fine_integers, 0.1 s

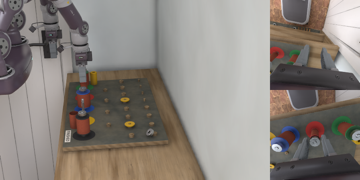R 352 113 116, 0 0 -100, -1 100 0, 40. L 216 320 163, 0 1 -100, 0 100 1, 38. Base. Camera 428 -1650 798, 8 92 -39, 100 -10 -2
35214,11339,11564,-170,31391,-60,3975,21599,31959,16299,-65,31388,143,3790,0,0,0

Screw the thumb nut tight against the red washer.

35196,11373,11563,-2,31399,-79,3940,21595,31973,16295,-67,31390,148,3790,-8,-7,-1
